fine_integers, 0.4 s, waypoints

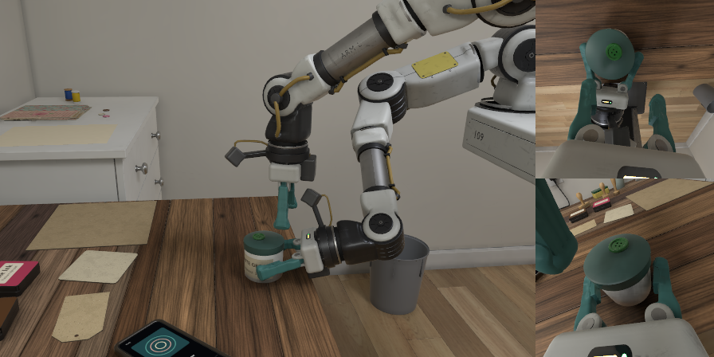R 573 1 28, 94 -20 -28, -21 -98 0, 72. L 539 -17 105, 0 0 -100, -31 -95 0, 72. Camera 658 674 409, -12 -94 -33, -99 12 1
57293,122,2847,24055,-2531,18025,7200,53943,-1720,10474,30976,-4951,-37,7200

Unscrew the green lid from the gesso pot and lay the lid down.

57675,83,2933,23971,-2545,18127,3200,53935,-1713,10483,30981,-4950,-39,7200
